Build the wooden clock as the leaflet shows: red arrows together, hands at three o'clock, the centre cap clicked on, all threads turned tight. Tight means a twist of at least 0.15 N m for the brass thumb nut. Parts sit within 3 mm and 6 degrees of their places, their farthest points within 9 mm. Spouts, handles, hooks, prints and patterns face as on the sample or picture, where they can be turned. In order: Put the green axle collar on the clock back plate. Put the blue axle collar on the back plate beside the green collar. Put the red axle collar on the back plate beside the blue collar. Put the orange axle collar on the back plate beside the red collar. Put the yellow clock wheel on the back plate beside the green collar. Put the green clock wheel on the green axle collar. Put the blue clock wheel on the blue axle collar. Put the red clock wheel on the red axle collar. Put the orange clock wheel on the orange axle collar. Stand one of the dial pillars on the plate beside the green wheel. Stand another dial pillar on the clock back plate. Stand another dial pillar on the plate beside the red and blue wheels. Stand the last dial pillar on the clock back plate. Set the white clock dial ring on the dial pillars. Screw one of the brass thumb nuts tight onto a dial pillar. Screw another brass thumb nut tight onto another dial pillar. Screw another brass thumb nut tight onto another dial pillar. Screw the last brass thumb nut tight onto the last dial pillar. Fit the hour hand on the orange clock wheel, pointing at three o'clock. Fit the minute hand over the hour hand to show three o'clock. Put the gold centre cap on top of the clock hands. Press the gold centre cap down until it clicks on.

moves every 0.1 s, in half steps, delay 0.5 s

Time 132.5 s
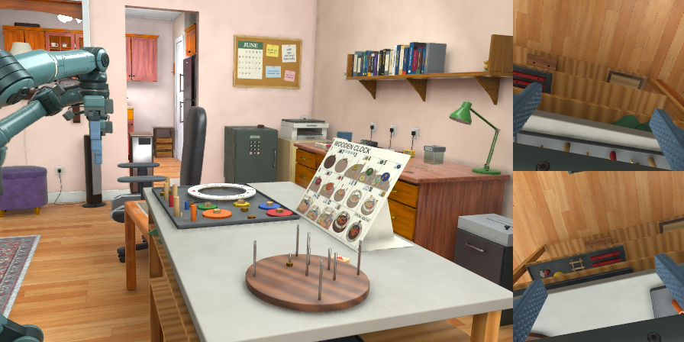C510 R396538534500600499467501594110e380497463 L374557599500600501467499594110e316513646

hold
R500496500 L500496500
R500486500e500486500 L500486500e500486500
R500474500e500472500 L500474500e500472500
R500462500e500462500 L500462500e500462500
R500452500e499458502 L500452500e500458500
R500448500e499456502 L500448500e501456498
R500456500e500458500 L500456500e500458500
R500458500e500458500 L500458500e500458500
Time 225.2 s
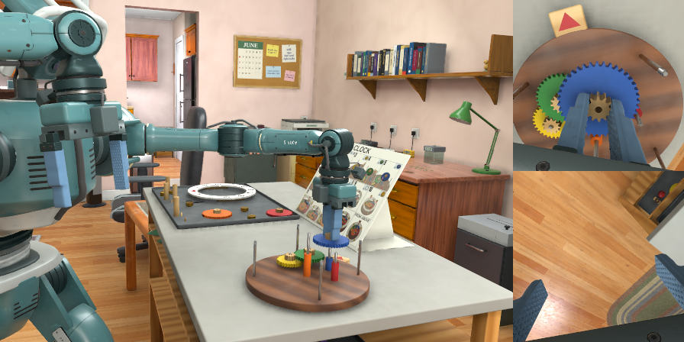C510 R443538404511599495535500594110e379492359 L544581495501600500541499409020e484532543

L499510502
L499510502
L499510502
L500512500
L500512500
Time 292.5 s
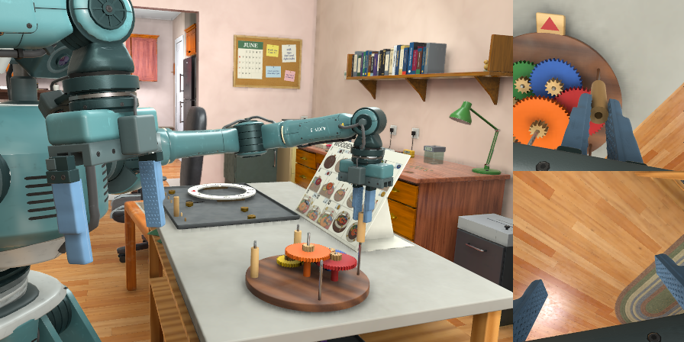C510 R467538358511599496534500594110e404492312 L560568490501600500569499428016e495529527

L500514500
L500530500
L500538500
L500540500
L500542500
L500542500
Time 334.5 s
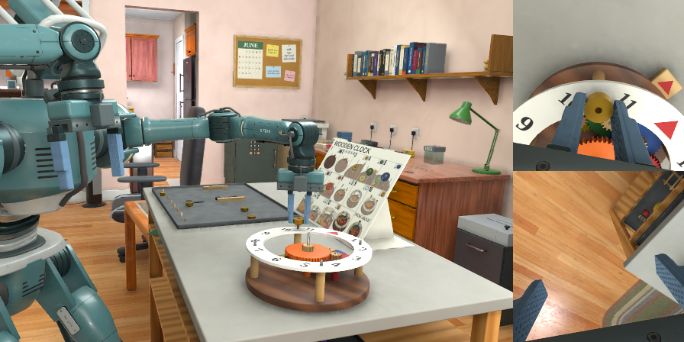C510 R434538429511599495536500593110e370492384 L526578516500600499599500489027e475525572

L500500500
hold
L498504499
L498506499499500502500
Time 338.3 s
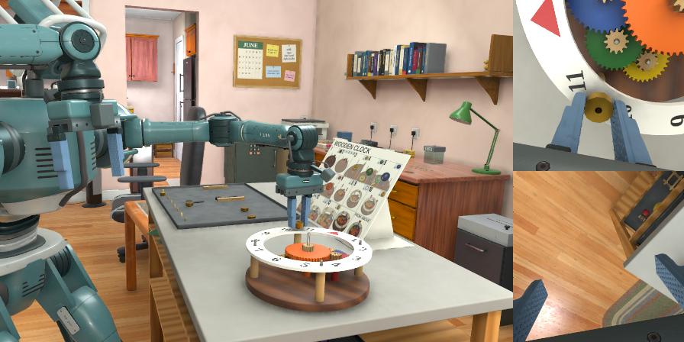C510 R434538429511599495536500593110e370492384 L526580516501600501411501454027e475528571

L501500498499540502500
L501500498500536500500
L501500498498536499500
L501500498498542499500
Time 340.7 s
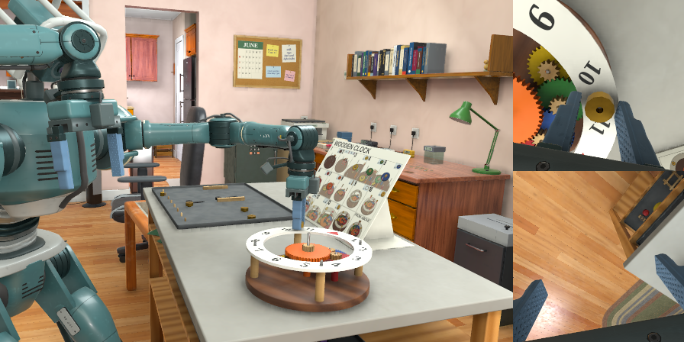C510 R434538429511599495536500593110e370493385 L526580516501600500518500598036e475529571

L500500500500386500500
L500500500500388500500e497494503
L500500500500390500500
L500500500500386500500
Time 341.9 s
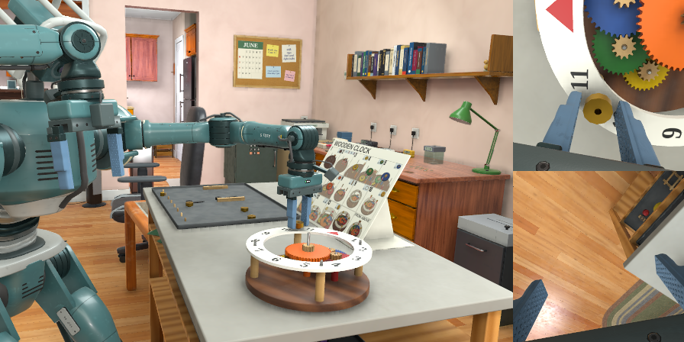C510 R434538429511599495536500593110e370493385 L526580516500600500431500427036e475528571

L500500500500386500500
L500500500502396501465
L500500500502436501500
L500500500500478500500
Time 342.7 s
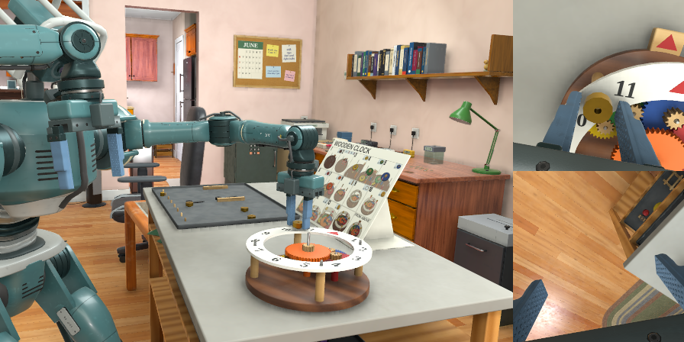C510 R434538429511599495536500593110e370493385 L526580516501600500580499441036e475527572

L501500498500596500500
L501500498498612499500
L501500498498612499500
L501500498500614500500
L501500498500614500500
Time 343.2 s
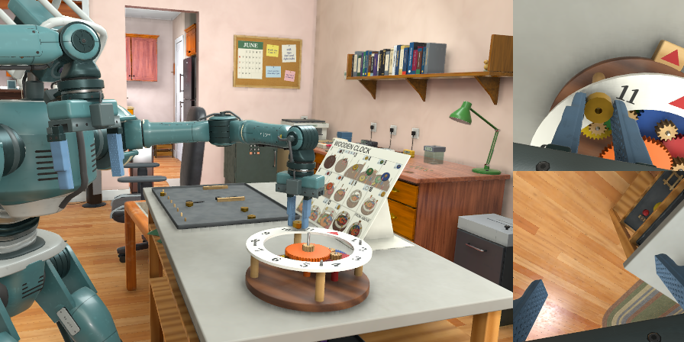C510 R434538429511599495536500593110e370493385 L526580516500600500586500449027e475527571

L501500498498614499500
L501500498498614499500
L501500498500614500500
L501500498500614500500e499496502
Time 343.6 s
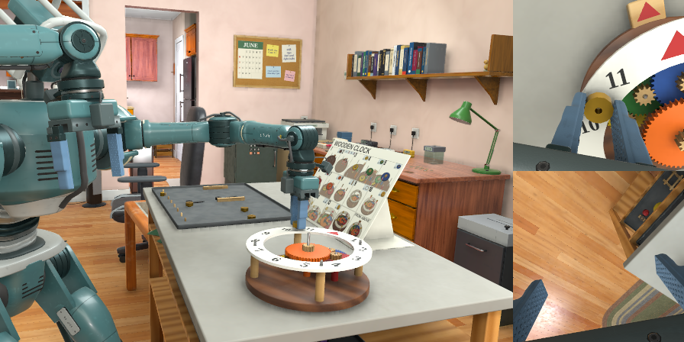C510 R434538429511599495536500593110e370493385 L526580516501600500525500403027e475528572

L501500498500614500500
L501500498500612500500
L501500498499614502500
L501500498499614502500
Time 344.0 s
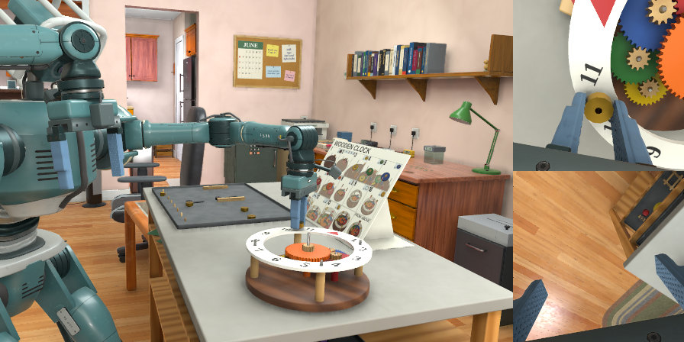C510 R434538429511599495536500593110e370493385 L526580516501600500443500418027e475529572

L501500498500614500500
L501500498500614500500
L501500498500612500500
L501500498500614500500
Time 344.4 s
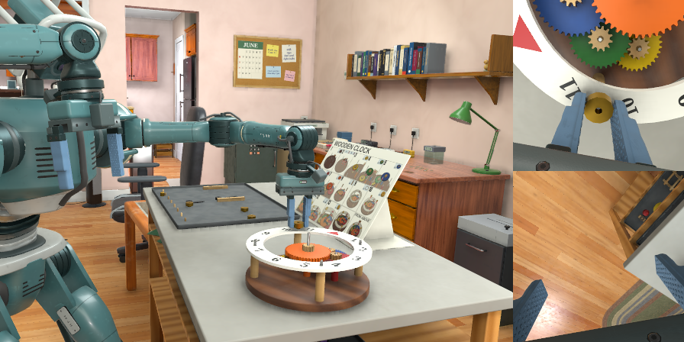C510 R434538429511599495536500593110e370492384 L526581516501600500401501488027e475528572

L501500498500614500500
L500500500500614500500
L500500500500614500500
L500500500500604500510
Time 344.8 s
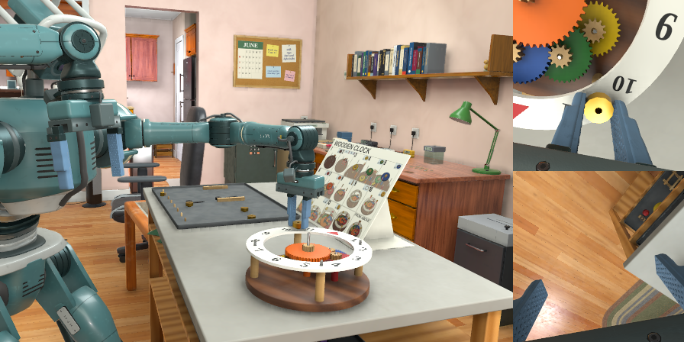C510 R434538429511599495536500593110e370492384 L526581516501600500426501568026e475529572

L500500500500564500509
L500500500500522500500
hold
L500500500500492500500
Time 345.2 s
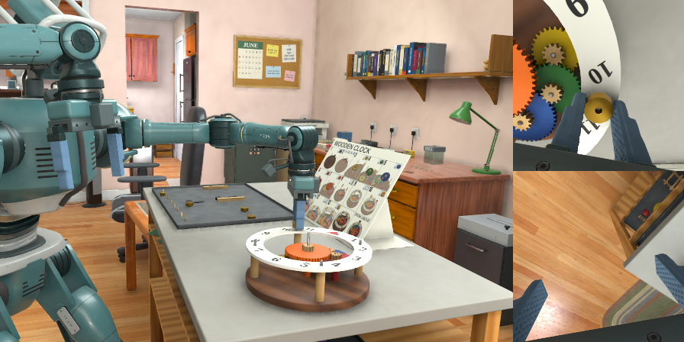C510 R434538429511599495536500593110e370492384 L526581516501600500504500600026e475529572

L500500500500452500500
L500500500500410500500
L500500500500392500500
L500500500500388500500e498492499
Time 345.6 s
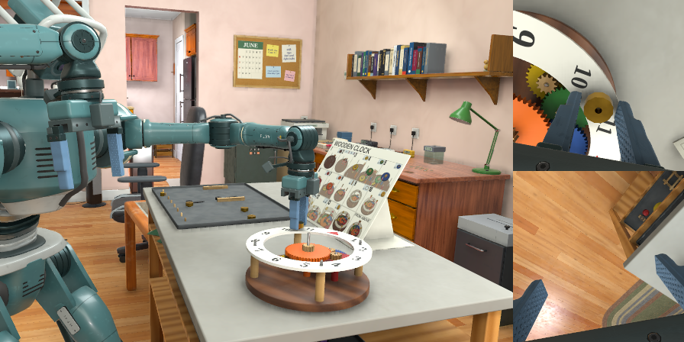C510 R434538429511599495536500593110e370492384 L526581516501600500551500586035e475529572

L500500500500386500500
L500498500500386500500
L500498500500388500500
L500502500500388500500
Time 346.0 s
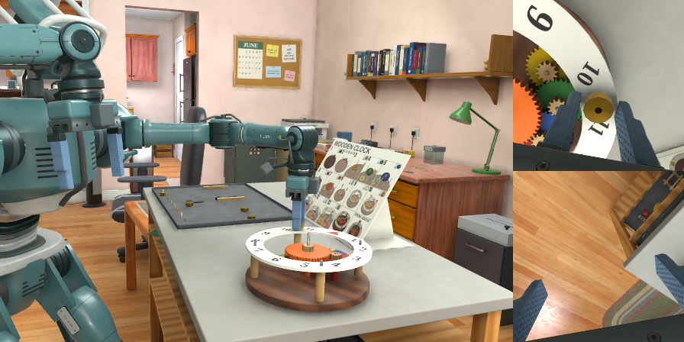C510 R434538429511599495536500593110e370492384 L526581516501600500519500598035e475530572

L500502500500388500500
L500500500500386500500
L500500500500388500500
L500500500498388499500
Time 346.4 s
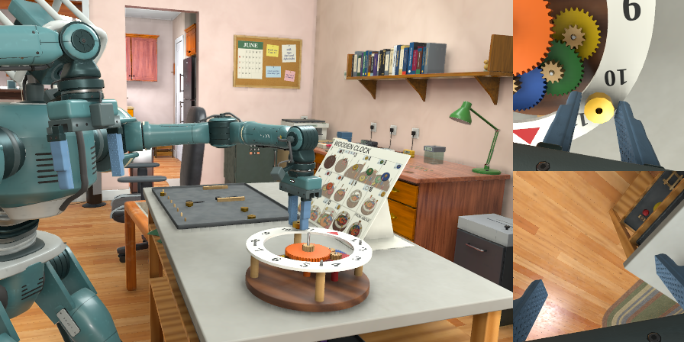C510 R434538429511599495536500593110e370494385 L526580516501600500438501578035e475528571

L500500500500386500500
L500500500500388500500
L498500499500388500500
L500500500500388500500
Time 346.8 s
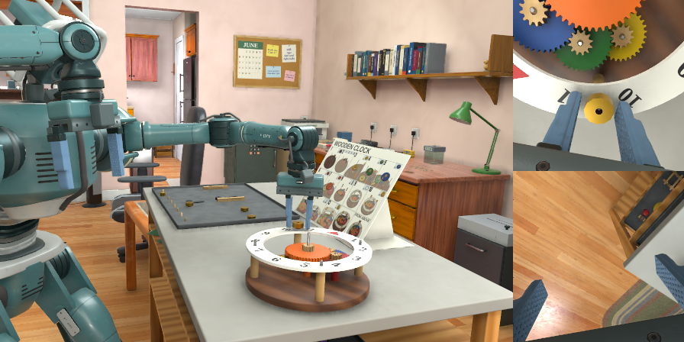C510 R434538429511599495536500593110e370494385 L526581516501600500400501504035e475529571

L500500500500388500500e501490498
L500500500500386500500
L500500500500386500500
L500502500500388500500
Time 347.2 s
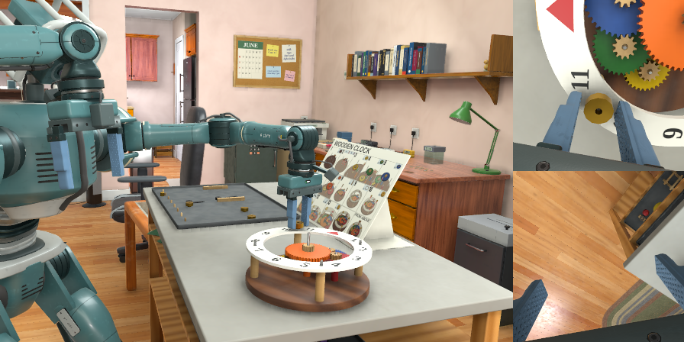C510 R434538429511599495536500593110e370494385 L526581516501600500431500428035e475529571

L500500500500388500500
L500498500500396500465
L500500500500436500500
hold
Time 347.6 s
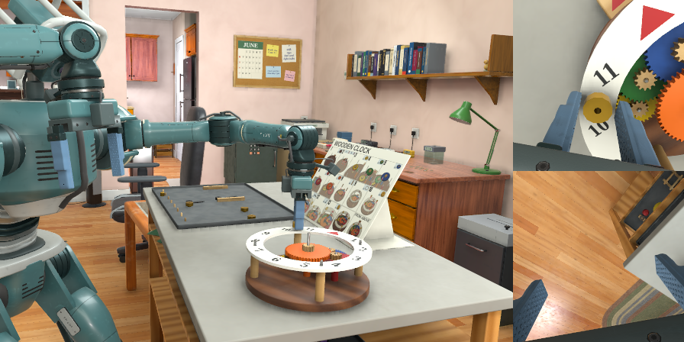C510 R434538429511599495536500593110e370493385 L526580516501600499510499400035e475527572

L501500498500496500500
hold
hold
L501500498500550500500
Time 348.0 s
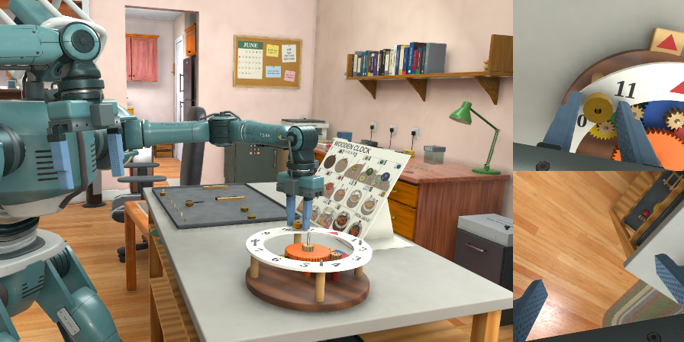C510 R434538429511599495536500593110e370493385 L526581516501600500580499440035e475527572

L501500498500596500500
L501500498500612500500
L501500498500614500500
L501500498500616500500
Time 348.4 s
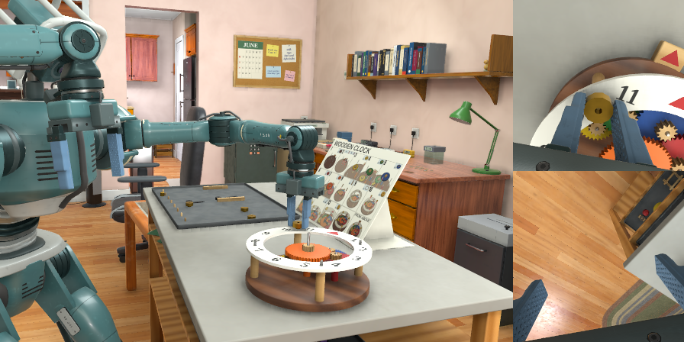C510 R434538429511599495536500593110e370493385 L526581516501600500586499449027e475527572

L501500498500616500500
L501500498500616500500
L501500498500614500500
L501500498500616500500
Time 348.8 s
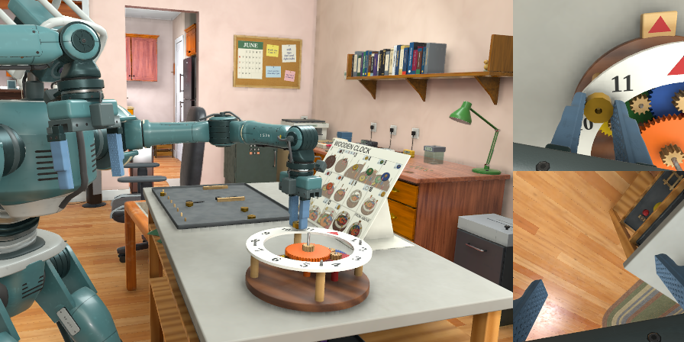C510 R434538429511599495536500593110e370493385 L526581516501600500546499411027e475528572

L501500498500616500500
L501500498500616500500e500494497
L501500498500614500500
L501500498500614500500
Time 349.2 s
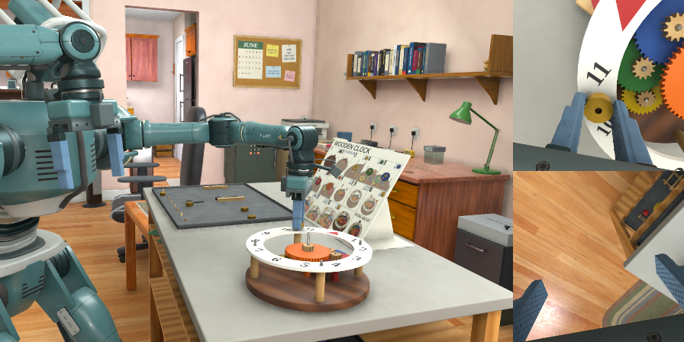C510 R434538429511599495536500593110e370493385 L526581516501600500463500407027e475529572

L501500498500616500500
L501500498500614500500
L501500498500616500500
L501500498500616500500
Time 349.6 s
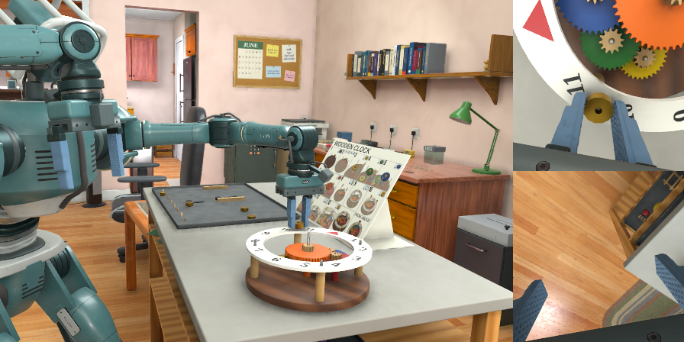C510 R434538429511599495536500593110e370493385 L526581516501600500405501468027e475528572

L501500498500616500500
L501500498500614500500
L501500498500614500500
L501500498500616500500
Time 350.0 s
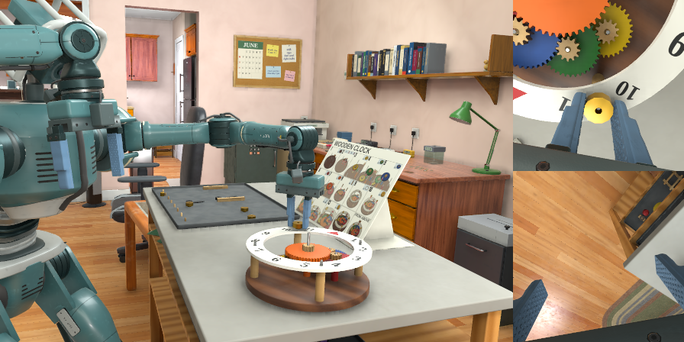C510 R434538429511599495536500593110e370494385 L526581516501600500413501550027e475529571

L501500498500608500500e499494502
L501500498500568500500
L501500498500524500500
L501500498500506500500
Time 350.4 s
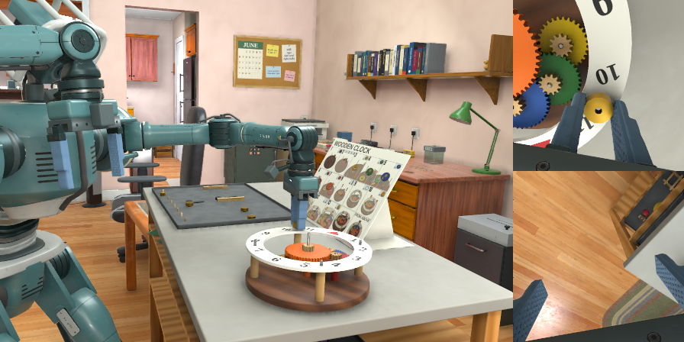C510 R434538429511599495536500593110e370494385 L526581516501600500481500598027e475529572

hold
L501500498500502500510
L501500498500502500508
L501500498500492500500
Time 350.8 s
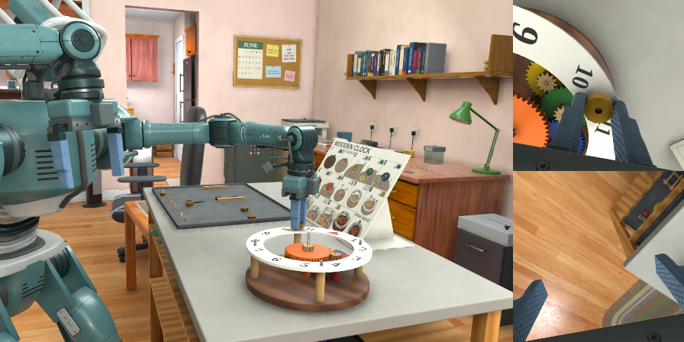C510 R434538429511599495536500593110e370493385 L526581516501600500549500587027e475529572

L500500500500452500500
L499500502500410500500
L500500500500390500500
L500500500500386500500
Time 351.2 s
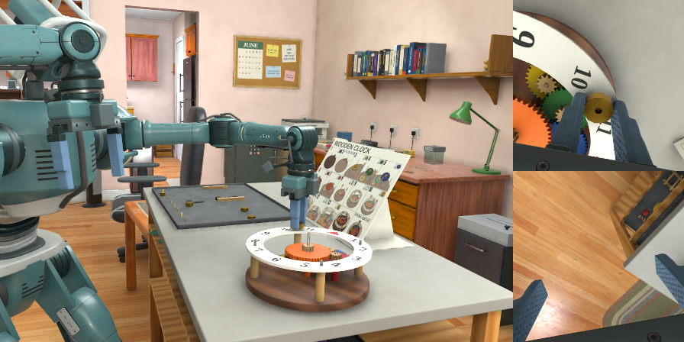C510 R434538429511599495536500593110e370493384 L526581516501600500551500586029e475529572

L500500500500386500500
L500500500500386500500
L500500500500386500500
L500500500500384500500
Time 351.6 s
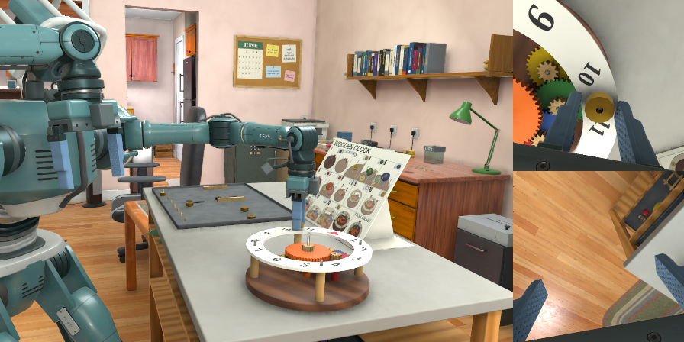C510 R434538429511599495536500593110e370493385 L526581516501600500518500598035e475529572

L500500500500384500500
L500502500500386500500e497494503
L500502500500386500500
L500498500500384500500
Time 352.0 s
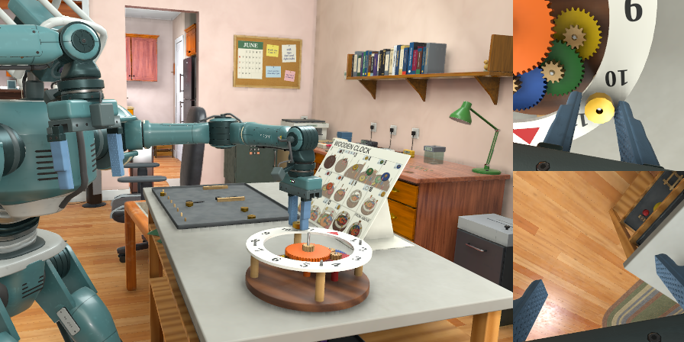C510 R434538429511599495536500593110e370493385 L526581516501600500437500578035e475529571

L500498500500384500500
L500500500500386500500
L500500500500386500500
L500500500500384500500
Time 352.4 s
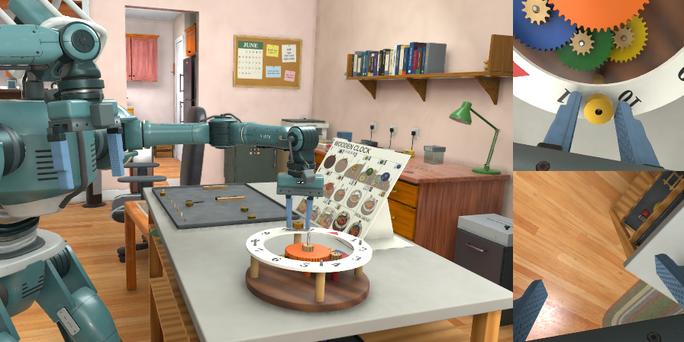C510 R434538429511599495536500593110e370493385 L526581516501600500400500501035e475529571

L500500500501386498500
L500500500500386500500
L500500500500384500500e499494502
L500500500500384500500
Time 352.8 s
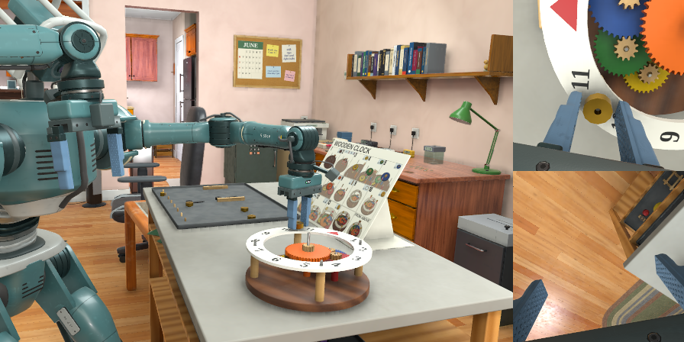C510 R434538429511599495536500593110e370493384 L526581516500600500435500424035e475528571

L500500500500386500500
L500500500500384500500
L500500500500386500500
L500500500500392500465
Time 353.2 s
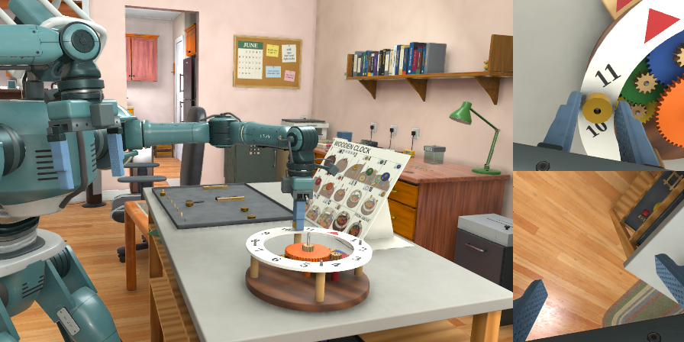C510 R434538429511599495536500593110e370493384 L526581516501600499516499401035e475529572

L500500500500434500500
hold
hold
L500500500500500500500
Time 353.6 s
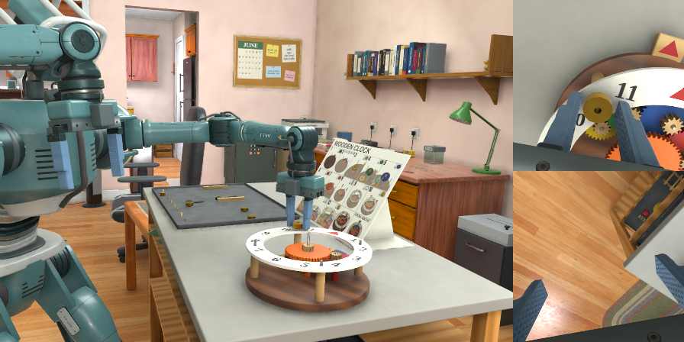C510 R434538429511599495536500593110e370493384 L526581516501600499580499440035e475528572

hold
hold
L500500500500548500500
L500500500500596500500
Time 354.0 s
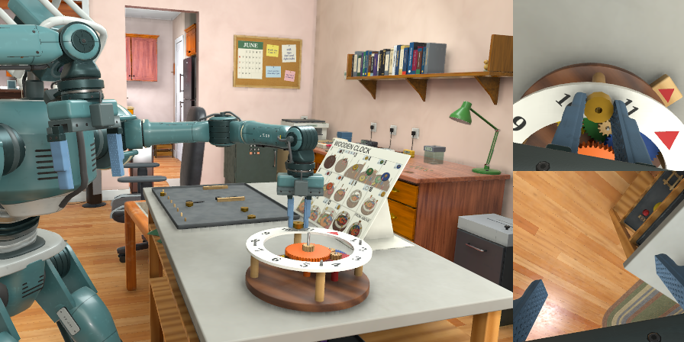C510 R434538429511599495536500593110e370493384 L526581516501600500600499498026e475528572

L500500500500610500500
L500500500500612500500e501496498
L503500500500612500500
L503500500500612500500
L503500500500614500500
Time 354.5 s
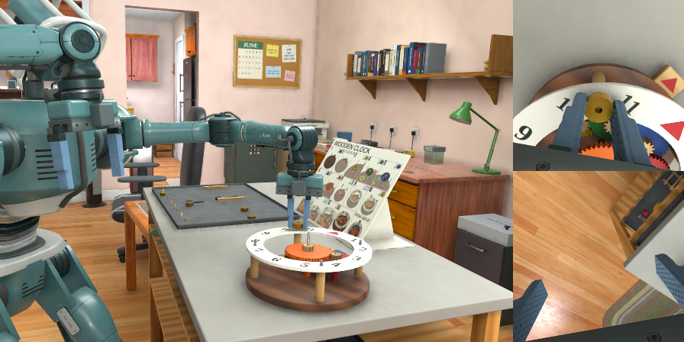C510 R434538429511599495536500593110e370493384 L526581516501600500596499474025e475528572

L503500500500612500500
L503500500500612500500
L501500498500612500500
L501500498500612500500
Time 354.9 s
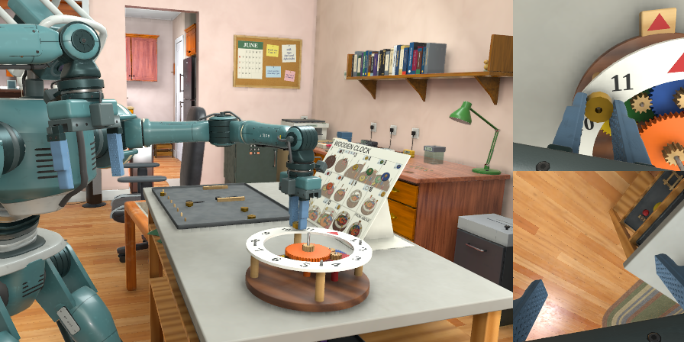C510 R433538429511599495536500593110e370492384 L526581516501600499544499410025e475528572

L503500497500614500500
L503500497500614500500
L503500497500614500500
L503500497500612500500
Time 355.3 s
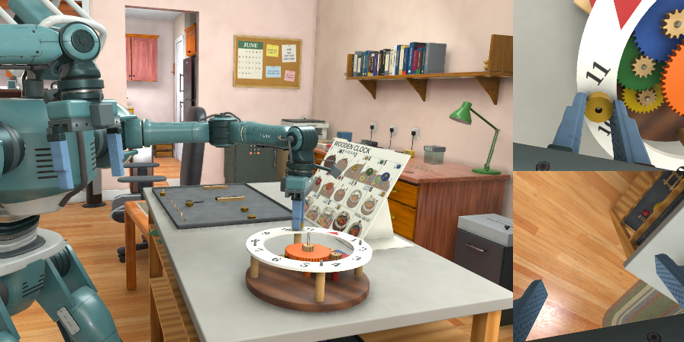C510 R434538429511599495536500593110e370492384 L526581516501600500461500408025e475528572

L501500498500612500500
L500500497500612500500
L500500497500612500500
L500500497500612500500
